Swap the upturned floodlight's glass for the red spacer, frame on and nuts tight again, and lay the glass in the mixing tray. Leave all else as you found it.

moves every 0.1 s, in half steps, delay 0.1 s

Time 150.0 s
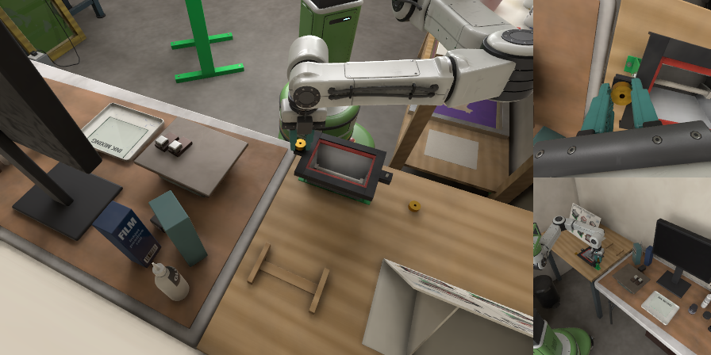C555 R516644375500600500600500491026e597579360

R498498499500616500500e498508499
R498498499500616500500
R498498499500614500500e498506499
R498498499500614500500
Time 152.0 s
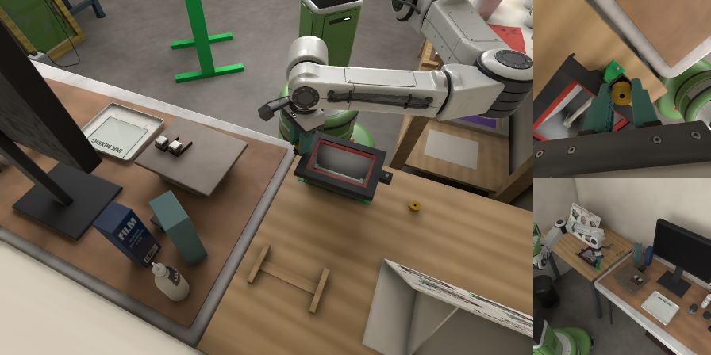C555 R516644375500600499457501590026e597588360

hold
hold
hold
hold
hold
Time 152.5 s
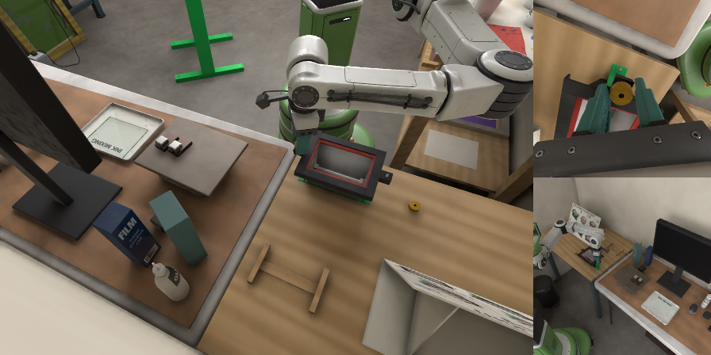C555 R516644375500600499486501599034e597588360

R500500500500454500500
R500500500500408500500e500496500
R500500500500388500500
R500498500500386500500e500496500
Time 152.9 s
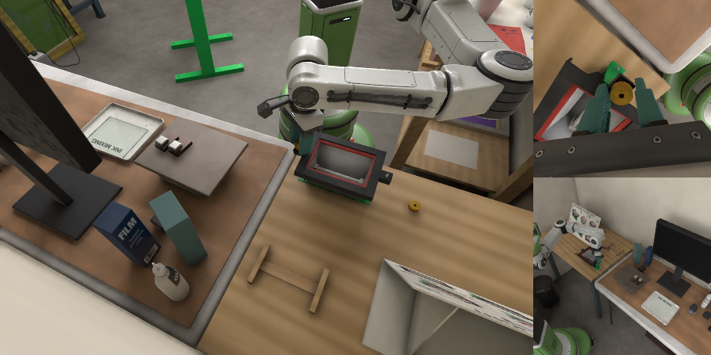C555 R516644375500600500446500584034e597588360

R500498500500384500500e500494500
R500500500500384500500
R500500500500386500500e502490501
R500500500500386500500
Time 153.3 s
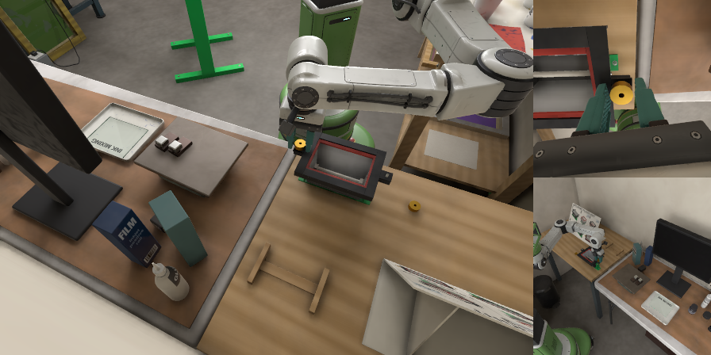C555 R516644375500600500401500517034e597587360

R500498500500386500500
R500498500499386502500e502492501
R500500500500386500500
R500500500500386500500e500492500
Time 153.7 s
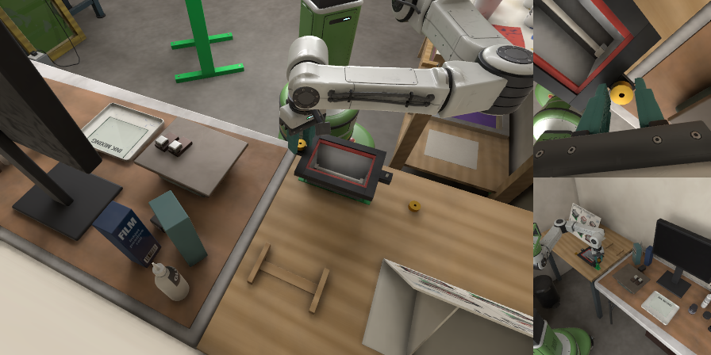C555 R516644375500600500421500438034e598585360

R499500502500386500500
R500498500500384500500e502490501
R500500500500384500500
R500498500500386500500e497490501
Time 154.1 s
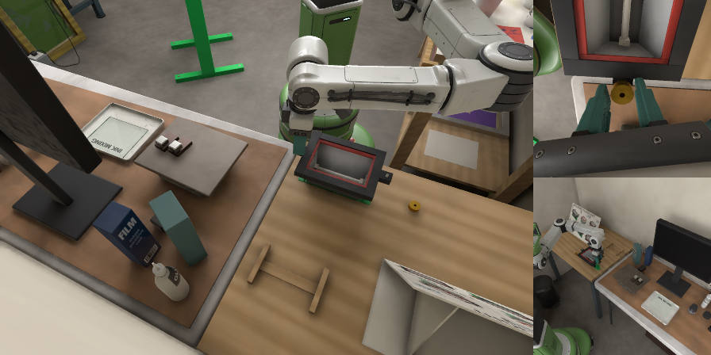C555 R516644375500600500493500400034e597584360

R499498502500386500500
R500500500500386500500e497488501
R500500500500386500500
R500498500500386500500e499484502
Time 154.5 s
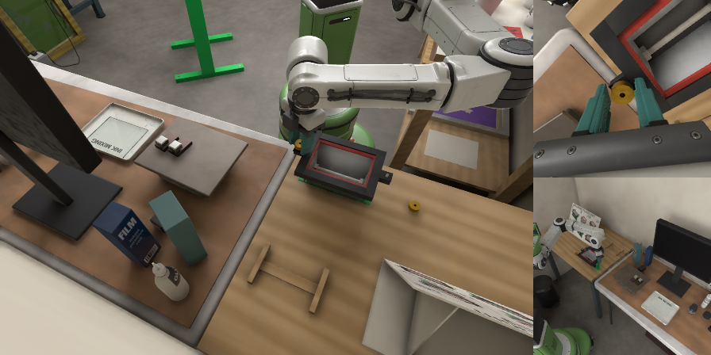C555 R516644375500600500569500428034e597582360

R500500500500384500500
R500500500500384500500e502490501
R499500502500386500500
R500498500499386502500e501484503
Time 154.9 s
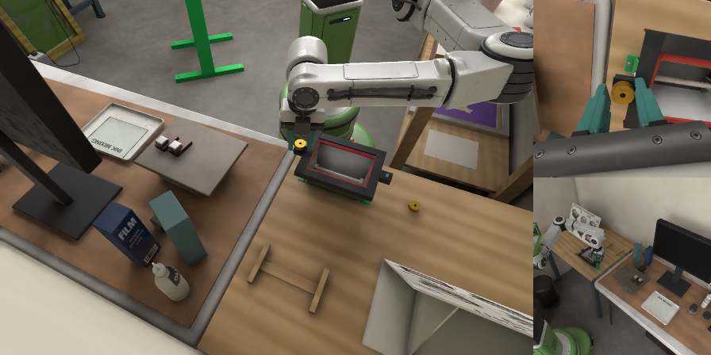C555 R516644375500600500600500503034e597580360

R500500500499386502500
R500498500500386500466e499486502
R500500500500386500500
R500500500500400500500e499486502
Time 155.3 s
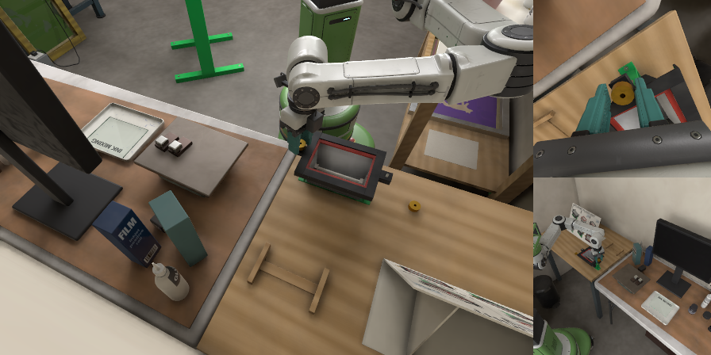C555 R516644375500600500565500576034e597577361

R500500500500478500500
R500498500500562500500e500502500
R500498500500606500500
R500498500500614500500
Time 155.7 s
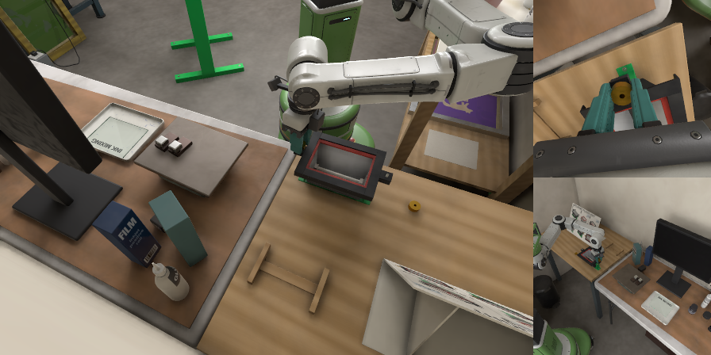C555 R516644375500600500566500575025e597576361

R500498500500614500500e501514498
R500498500500614500500
R498498499500616500500e503506499
R498498499500616500500
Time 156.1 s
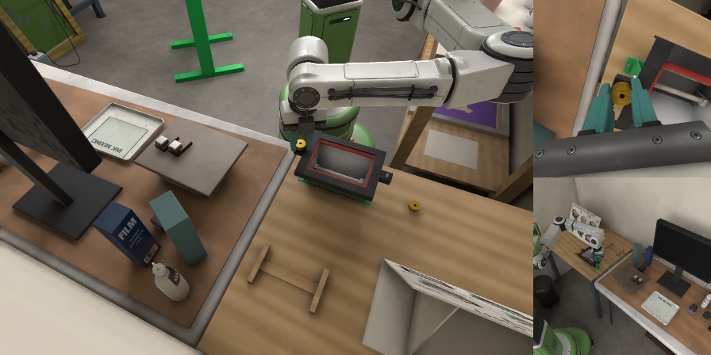C555 R516644375500600500600500502025e597579360

R498498499500614500500
R498498499500614500500e498508499
R498498499500616500500
R498498499500616500500
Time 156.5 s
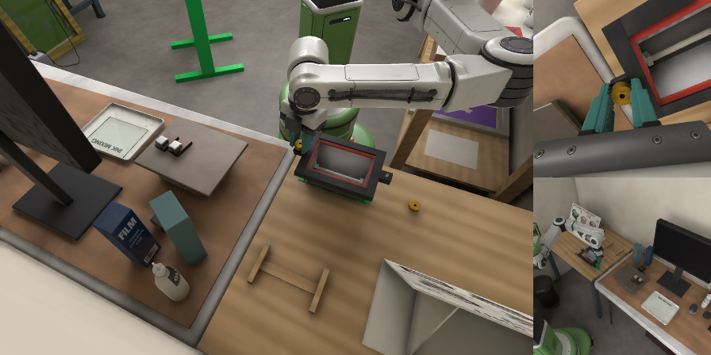C555 R517644375500600500568500427025e598582360

R498498499500614500500e498506499
R498498499500614500500
R498498499500614500500e498506499
R497498501500614500500
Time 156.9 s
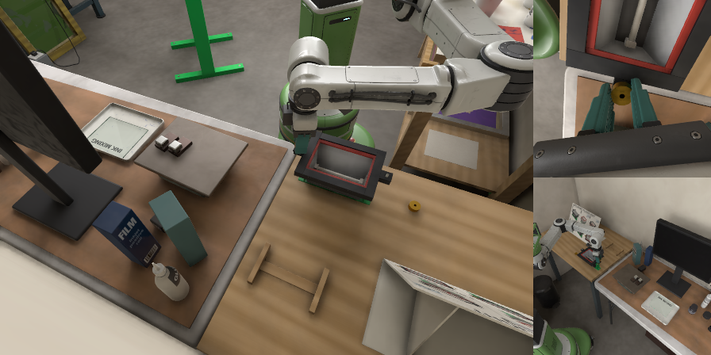C555 R517644375500600500492500400025e598584360

R497498501500616500500e498504499
R497498501498616499500
R497498501498614499500e498502499
R497498501500614500500
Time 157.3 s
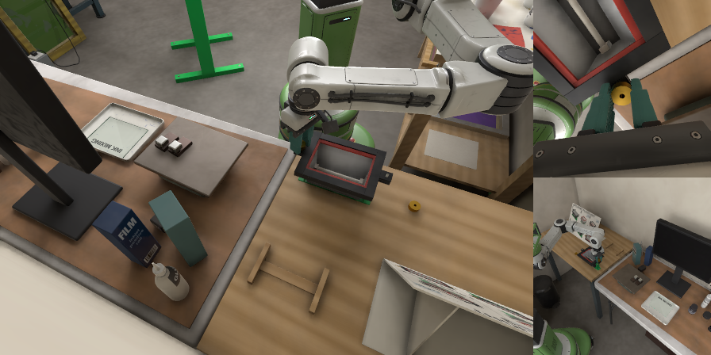C555 R517644375500600500420500439025e598585360

R497498501500616500500e498506499
R497498501500616500500
R497498501500614500500e500498500
R499498502500614500500
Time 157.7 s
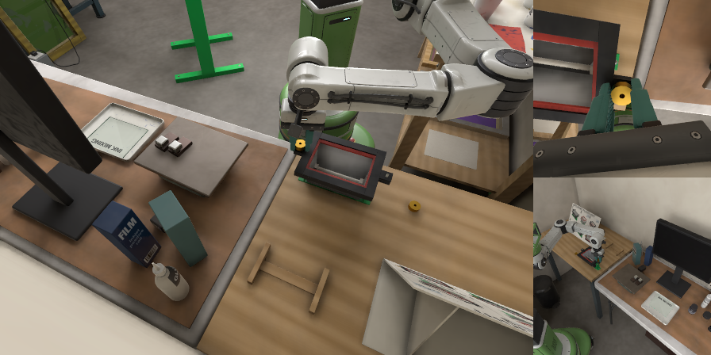C555 R516644375500600500402500518025e597587360

R499498502500616500500
R499498502500616500510e500500500
R499498502500614500509
R499498502500606500500
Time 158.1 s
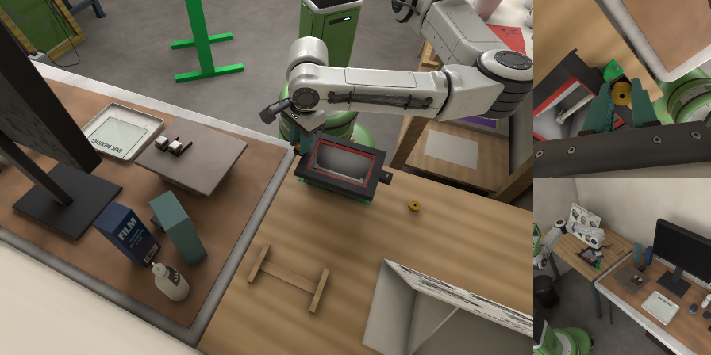C555 R516644375500600500448500585025e597588360

R499498502500568500500
R500500500500528500500
hold
hold
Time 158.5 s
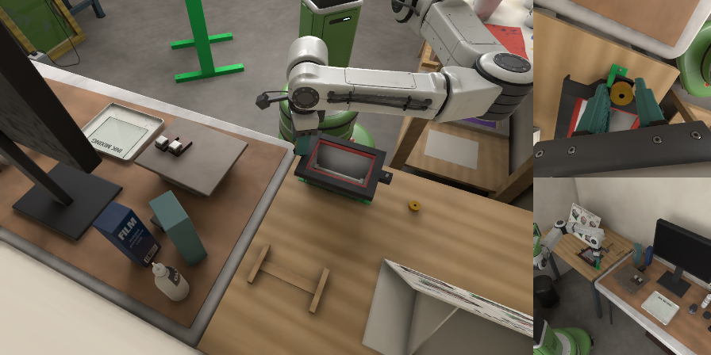C555 R516644375500600500487500599034e597589360

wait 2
R500500500500452500500e500492500
R500498500500406500500
R500498500500388500500e500492500
R500500500500386500500
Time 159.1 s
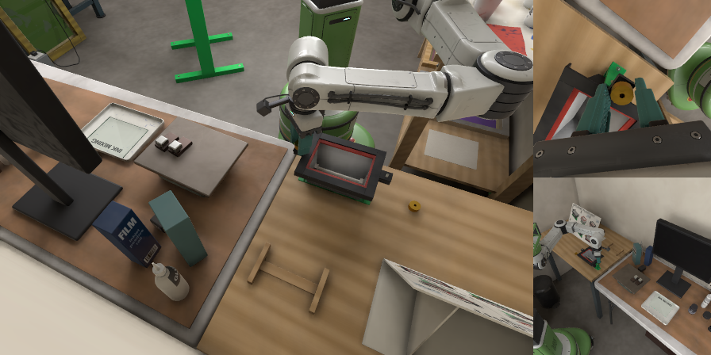C555 R516644375500600500455500589034e597588360

R500500500500384500500e502490501
R499500502500386500500
R500498500500386500500
R500498500500386500500e500492500
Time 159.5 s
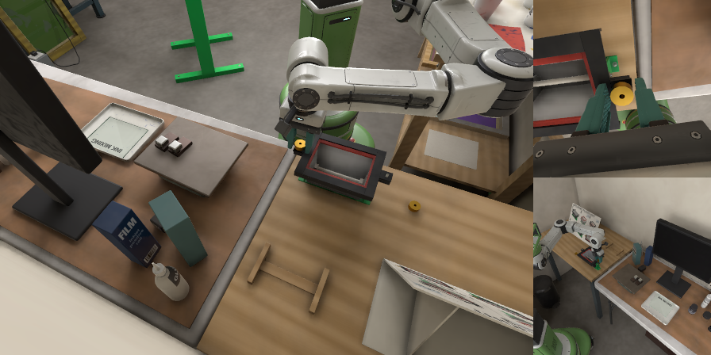C555 R516645375500600500404500527034e598587360

R500500500500386500500
R499500502500386500500e500492500
R499500502500384500500
R500498500500384500500e502488501
